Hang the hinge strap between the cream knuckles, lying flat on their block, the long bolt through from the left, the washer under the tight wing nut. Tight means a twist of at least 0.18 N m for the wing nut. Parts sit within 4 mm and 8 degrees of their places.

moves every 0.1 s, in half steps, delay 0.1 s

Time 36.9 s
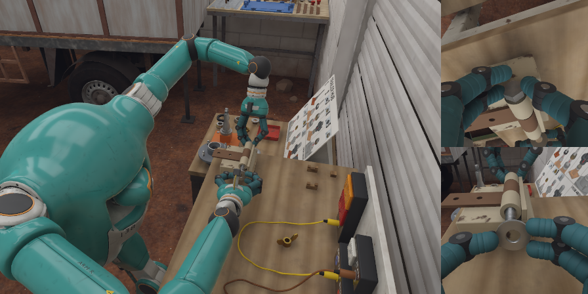C538 R511660426522523595597500477023t500477629i512518630m488518631e468630303 L521659466492594466584489448011t500514645i512489645m488484647e469607534

R496500515 Lt500479490i500514494m500521491
R499502512
R503500512 Lt500481490i500508496m500523490
R503500512 Lt500482491i500503499
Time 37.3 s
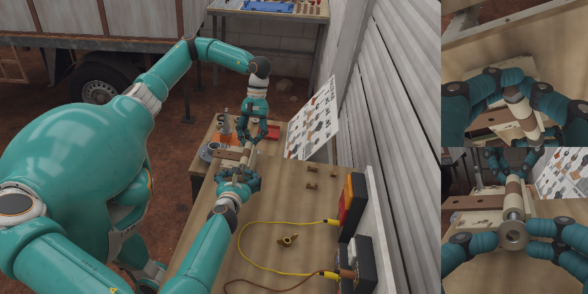C538 R510661429523522595597500477023t500477629i512518630m488518631e470631306 L521659466492594466584488447002t500511644i512502640m488484647e469607534

R502498514 Lt500483492
R502500514 Lt500484492i500501500
R504500514
R503498512 Li500500501m500522491
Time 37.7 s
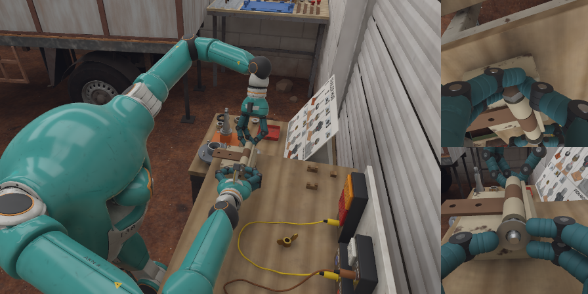C538 R511661432523522595597500477023t500477629i512518630m488518631e471631309 L521659466492594466584488447002t500512644i512502641m488484647e469607534

R501498510 Lt500485493
R501498508
Lt500486493m500521491
R500500502 Lt500486494i500499500m500521492
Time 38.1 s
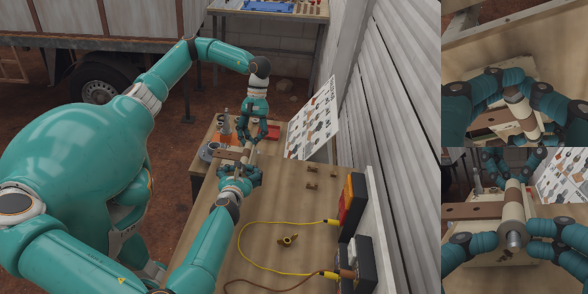C538 R512661434523522595597500477023t500478629i512518630m488518631e472630310 L521659466492594466584488447002t500512644i512501642m488484647e469607534

Lt500487494m500520492
R498500500
Lt500488494i500499500
Rt500502499i500498499m500498499
R500498502t500499500i500499500m500499500
Rt500498500i500502500m500502500 Lt500486494m500521492
Rt500497500i500503500m500503500 Li500501499m500522491
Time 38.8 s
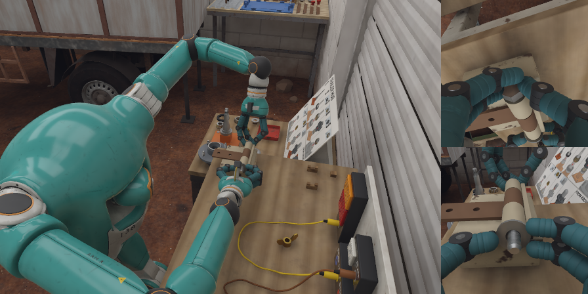C538 R512661434523522595597500477023t500477629i512517630m488518631e472630311 L521659466492594466584488447003t500512644i512500641m488484647e469607534

Rt500496500i500505500m500505500
Rt500496500i500507500m500507500
Rt500498500
hold
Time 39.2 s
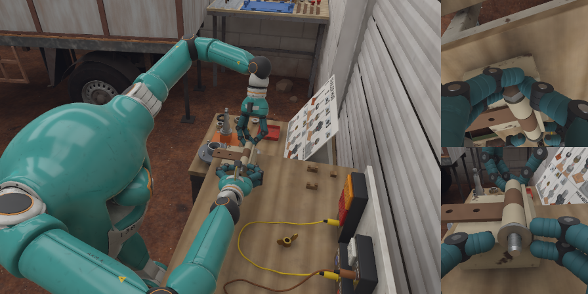C538 R512660434523522595597500477033t500473629i512523631m488524631e472630311 L521659466492594466584488447002t500512645i512501641m488484647e469607534

R497498490496500502500
R493494475492500503500
R490488461482500504500
R486480451471498507500
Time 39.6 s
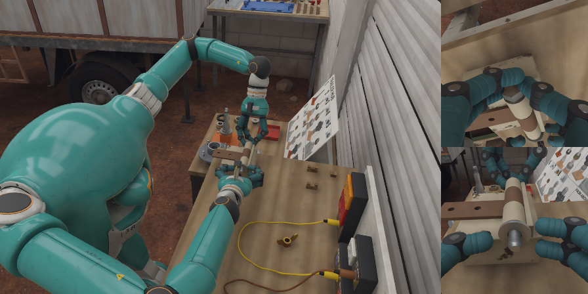C538 R511660432523525594597500477036t500473629i512526631m488526631e472626309 L521659466492594466584488447002t500512645i512501641m488484647e469607534

R486470445463498508500e480344500
R486466445461500509500e469350510
R488468449465500510500e466374516
R491472459471500509500e469412512
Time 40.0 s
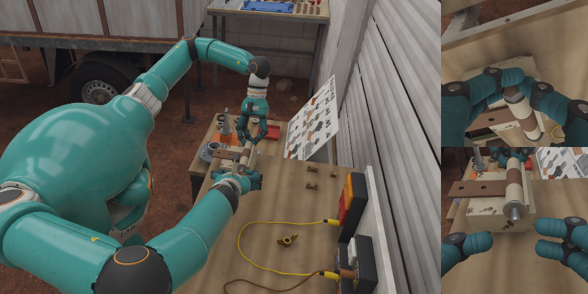C538 R508654419520551583597500477036t500473629i512526631m488526631e465590309 L521659466492594466584488447002t500512645i512501641m488484647e469606534

R493482473479500506500e478450504
R497494488e491476505
Re498492504
R500500500
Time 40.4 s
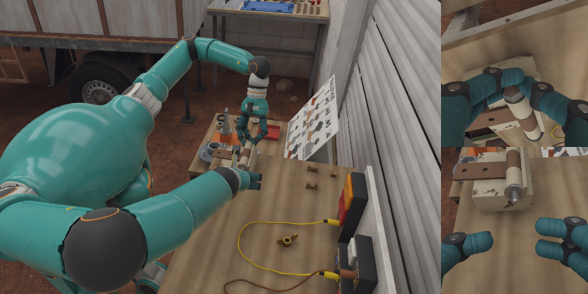C538 R507652414518562577597501477036t500473629i512526631m488526631e463583310 L521659466492594466584488447002t500512645i512501641m488484647e469607534

hold
Rt500499502i500502502m500502502
Rt500492509i500512510m500512510
Rt500472517i500530516m500529516
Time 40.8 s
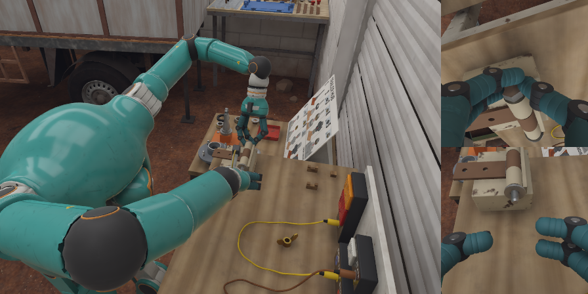C538 R507652414517562577597501477038t500472630i512527632m488527632e463584310 L521659466492594466584488447002t500512645i512501641m488484647e469607534

Rt500461515i500536514m500536514
Rt500466507i500531506m500531506
Rt500479500i500517501
Rt500490498i500511499m500511499
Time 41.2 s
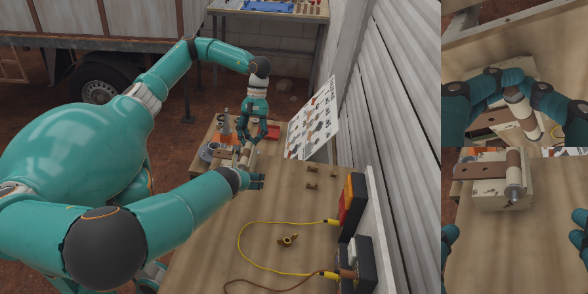C538 R507652414518562577597501477117t500432647i512566647m488566648e463584310 L521659466492594466584488447002t500512645i512501641m488484647e469607534

Rm500506499
hold
R504500496498494496500t500508500i500491500m500491500
R511502489493484491500t500512500i500488500m500488500e508530485
